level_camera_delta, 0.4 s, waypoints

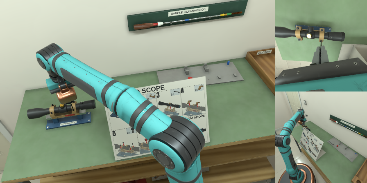R -352 720 678, 0 100 0, 90 0 44, 4. Base. Camera 1757, -5 72 70, 100 7 0

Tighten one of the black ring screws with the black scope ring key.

R499508500500488500501 B500500500
